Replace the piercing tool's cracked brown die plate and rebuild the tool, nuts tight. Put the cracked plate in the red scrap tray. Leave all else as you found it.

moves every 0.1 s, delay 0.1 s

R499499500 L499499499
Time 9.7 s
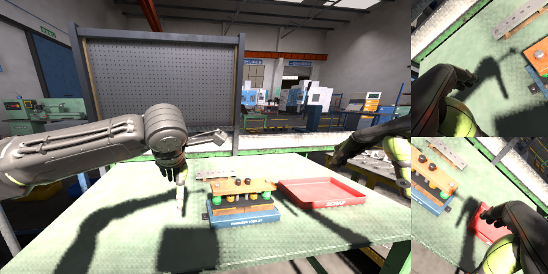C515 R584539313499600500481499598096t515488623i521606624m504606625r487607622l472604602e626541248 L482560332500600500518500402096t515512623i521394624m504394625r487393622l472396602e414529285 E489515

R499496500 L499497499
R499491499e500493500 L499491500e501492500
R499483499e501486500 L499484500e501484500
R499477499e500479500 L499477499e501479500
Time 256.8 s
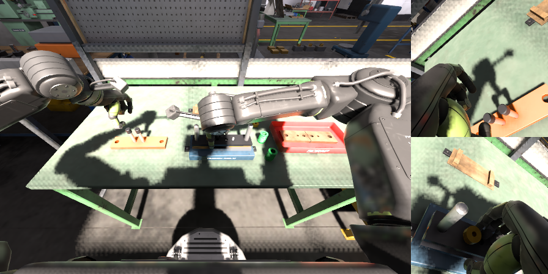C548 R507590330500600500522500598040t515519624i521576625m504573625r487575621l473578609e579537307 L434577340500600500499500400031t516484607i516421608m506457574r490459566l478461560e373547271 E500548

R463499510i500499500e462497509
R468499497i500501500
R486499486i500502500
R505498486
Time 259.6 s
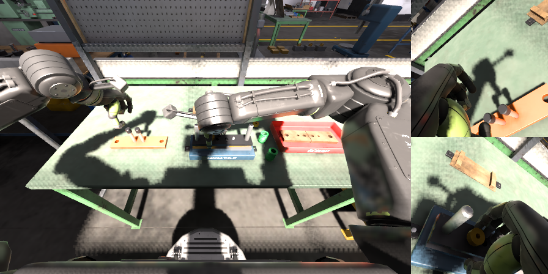C548 R507589328500600501522500598043t515519624i521579626m504574625r488574621l473578609e579537307 L434576339500600500499500400031t516484607i516421608m506457574r490459566l478461560e374547270 E500548

R497500512r500501500e495498501
R487500507500497500500i500499500
R489499501500483500500i500501500m500501500
R498498499500469500500
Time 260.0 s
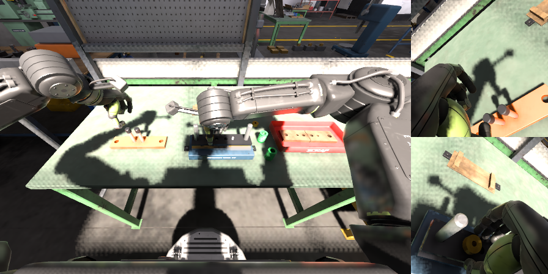C548 R504589332500600500517500599040t515519624i521573625m504574625r488575621l473578609e578537307 L434576340500600500500500400031t516484607i516421608m506457574r490459566l478461560e374547271 E500548

R503498498501462500500
R504499498501460501500e535509486
R502499499500459501500e530509486
R501499499500462500500
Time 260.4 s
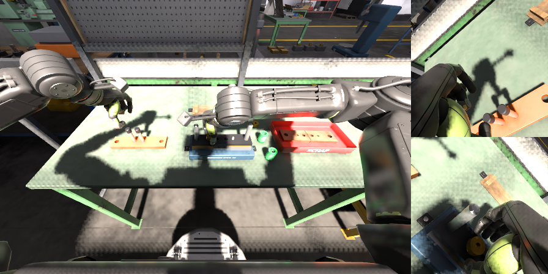C548 R504589332500600500461500592041t515519624i521574625m504575625r488575621l473578609e592541302 L434576340500600500499500400031t516484607i516421608m506457574r490459566l478461560e373547271 E500548

R501499500501477500500
R501499500501492501500
hold
hold
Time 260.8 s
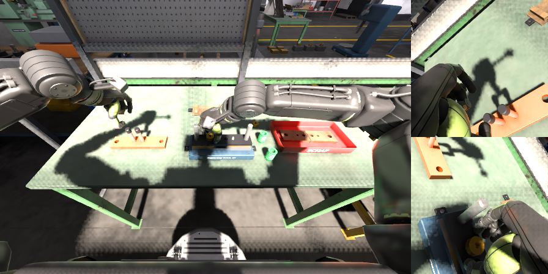C548 R504589332500600501436499577041t515519624i521574625m504575625r488575621l473578609e596543300 L434577340500600500499500400031t516484607i516421608m506457574r490459566l478461560e373547271 E500548

Rt500505500i500495500m500495500r500495500l500494500
hold
Ri500495500m500495500r500495500l500494500
Rt500504500i500494500m500495500r500495500l500495500
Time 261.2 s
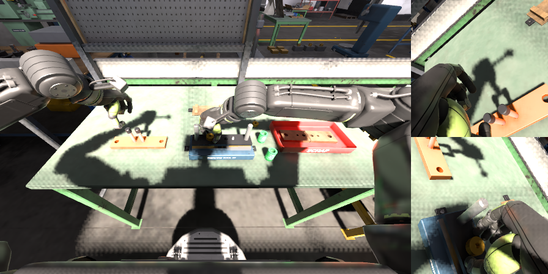C548 R504589332500600501437499577031t515523624i521570625m504570625r488570621l473572609e596543300 L434577340500600500499500400031t516484607i516421608m506457574r490459566l478461560e373547271 E500548

Rt500504500i500495500m500495500r500495500l500495500
Rt500504500i500494500m500495500r500495500l500495500
Rt500504500i500494500m500495500r500495500l500495500
Rt500499500i500499500m500495500r500495500l500496500
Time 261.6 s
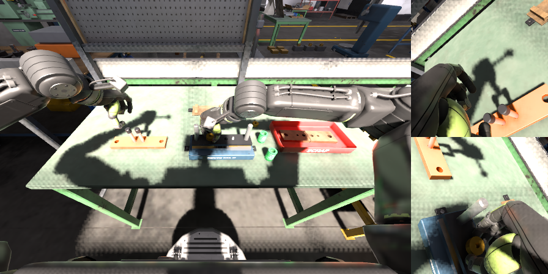C548 R504589332500600501437499577023t515526625i521565626m504564625r488564622l473565609e596543300 L434577340500600500499500400031t516484607i516421608m506457574r490459566l478461560e373547271 E500548

Rm500495500r500495500l500496500
Rt500502500i500496499m500499500r500494500l500494500
Rt501519495i499487497m500496498r500495500
Rt503532489i499481494m501493496
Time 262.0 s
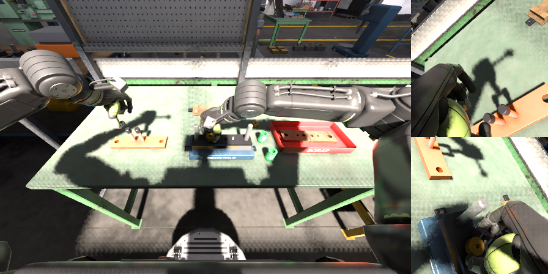C548 R504589332500600501437499577021t515526625i521564626m504561626r488557622l472559609e596543300 L434577340500600500499500400031t516484607i516421608m506457574r490459566l478461560e373547271 E500548

Rt503533488i499480493m501492496
Rt504532487i499479492m501491496r500499500l500499500
Rt504532487i499478492m500490496
Rt504533486
Rt504534486i498477491
R501499499500501500500t504535485i498476491m501490496
R501499499499505500500t504537483i498475489
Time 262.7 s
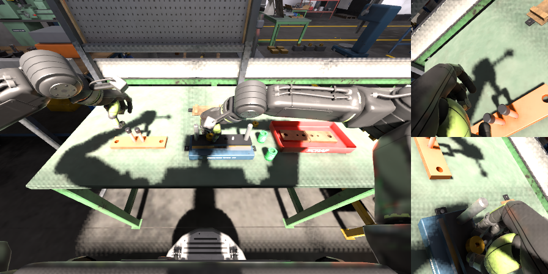C548 R504589332499600501437499577018t515529624i520564626m503561625r488556622l472557609e596543300 L434576340500600500499500400031t516484607i516421608m506457574r490459566l478461560e373547271 E500548

R501499499499510499500i499474489m501489495
R501499499500513499500t505538482
R503498499500513500500t506542479i502471488m502487494
R502498499500513500500e494493503
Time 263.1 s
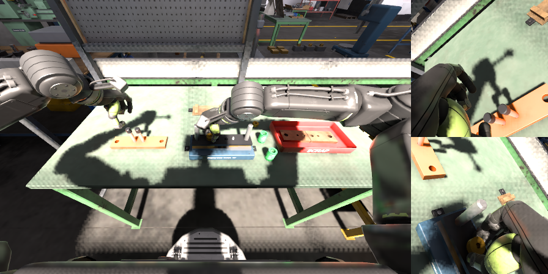C548 R504589332500600500449500586018t514529624i520564626m503561625r488556622l472557609e594542301 L434577340500600500500500400031t516484607i516421608m506457574r490459566l478461560e374547271 E500548

R502499499500513500500t507541480
R501499499500513500500
R501498499500513500500
R502498499500513499500
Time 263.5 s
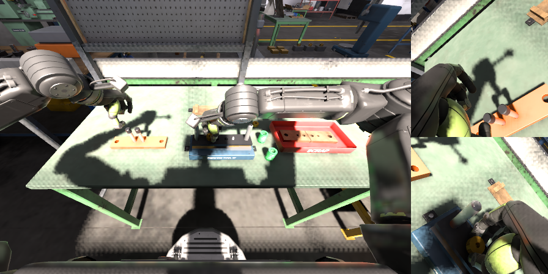C548 R504589332499600500466500594017t511530624i524562626m505562626r488556622l472557609e590540303 L434577340500600500499500400031t516484607i516421608m506457574r490459566l478461560e374547271 E500548

R502499499500513499500t511541479m500484493
R502499499500513500500
R501499499500499500500t514541479
R501499499
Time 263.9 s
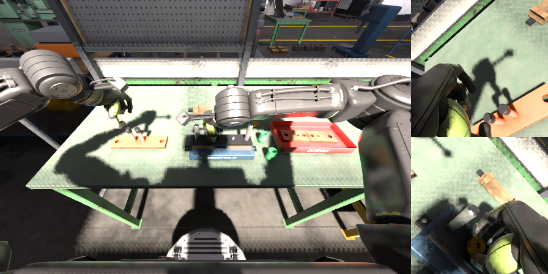C548 R504589332500600501483499598016t509531623i525562626m503562626r488556622l472557609e587539304 L434577340500600500499500400031t516484607i516421608m506457574r490459566l478461560e374547271 E500548

hold
Rt514540479i495472487m501486493
hold
Rt513535484i496475489m501488495
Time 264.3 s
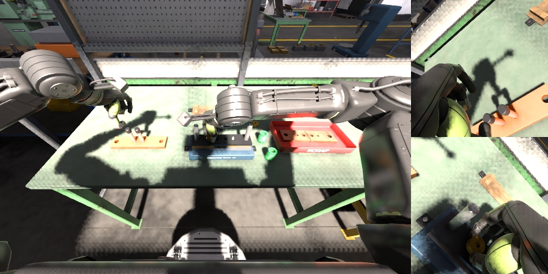C548 R504589332500600501477499597017t511530624i523563626m503561625r488556622l472557609e587539304 L434576340500600500499500400031t516484607i516421608m506457574r490459566l478461560e373547271 E500548

Rt505516495i499489496m501495498
R502500499t498500500i503499500m501501500r500501500l500501500
Rt496498499i505501500m501503500r500503500l500503500
R501499499t497497499i502503500m501505500r500505500l500505500
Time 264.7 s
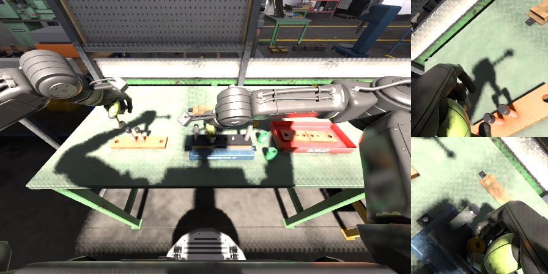C548 R504589332500600501477499597021t514528624i523565626m503562626r488556622l472558609e588539304 L434576340500600500500500400031t516484607i516421608m506457574r490459566l478461560e373547271 E500548

R500498499t499489500i501512499m501514500r500514500l499516500
Rt502489501i499513499m501512500r500512500l499515501
R500498499500495500500t503493501i498507499m500507500r500512500l500513500
R500498499500489500500t503499501i498500500m500501500r500508500l501506500
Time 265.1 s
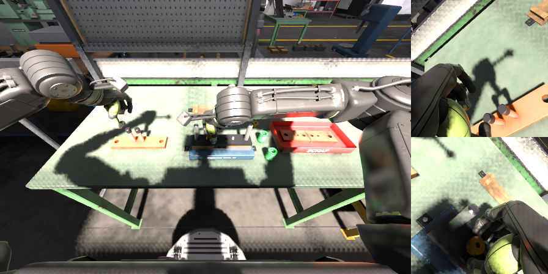C548 R504589332500600500476500597043t513518624i523577626m504575626r488569622l471573610e588539304 L434577340500600500499500400031t516484607i516421608m506457574r490459566l478461560e373547271 E500548

R501499498500486500500t502501500r500505500
R500499498500484501500i499498500
R500499499500480501500
R501499499500475500500
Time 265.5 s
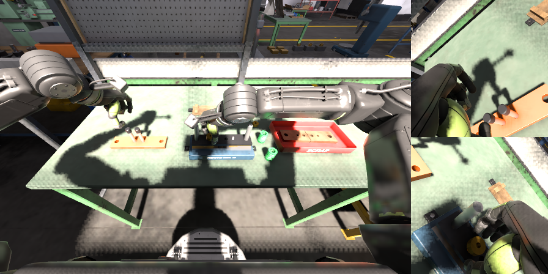C548 R503589331500600500455500589042t515518624i521575626m504575626r488575622l472577609e593542302 L434576340500600500499500400031t516484607i516421608m506457574r490459566l478461560e373547271 E500548

R501499499500481500500e511501494
hold
R501499499
R501499499500500500500
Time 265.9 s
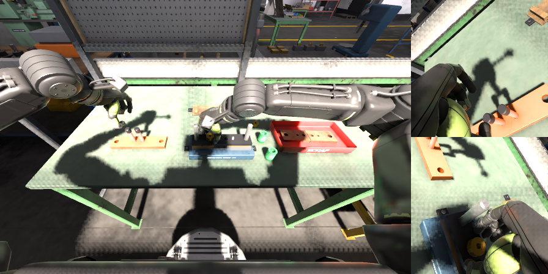C548 R503589331500600500437500578041t515518624i521575625m504575626r488575622l472577609e595542300 L434576340500600500500500400031t516484607i516421608m506457574r490459566l478461560e373547271 E500548

hold
Rt500504500i500496500m500496500r500496500l500497500
Rt500505500i500495500m500494500r500495500l500496500
Rt500505500i500495500r500495500l500496500
Rt500505500i500495500m500494500r500495500l500496500
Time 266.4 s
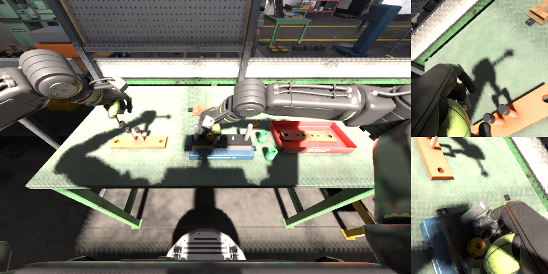C548 R504589331500600500437500578032t515523624i521570625m504570626r488571622l472574609e595542300 L434576340500600500500500400031t516484607i516421608m506457574r490459566l478461560e373547271 E500548

Rt500504500i500495500m500494500r500495500l500495500
Rt500504500i500495500m500494500r500495500l500495500
Rt500505500i500495500m500494500r500495500l500495500
Rt500505500i500494500m500499500r500495500l500495500
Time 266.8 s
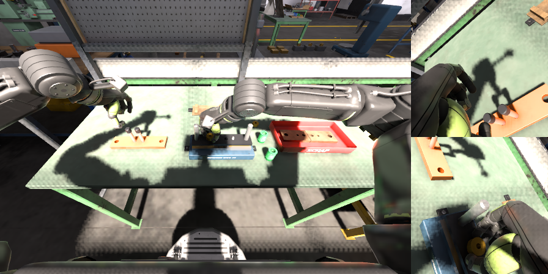C548 R504589331500600500437500578023t515527625i521565626m504564626r488565622l472568609e595542300 L434576340500600500499500400031t516484607i516421608m506457574r490459566l478461560e373547271 E500548

Rt500505499i500497499m501498499r500494500l500492500
Rt502522493i499489496m501493497
Rt503532487i499484494m501490496
Rt503530488i499484494m500490496
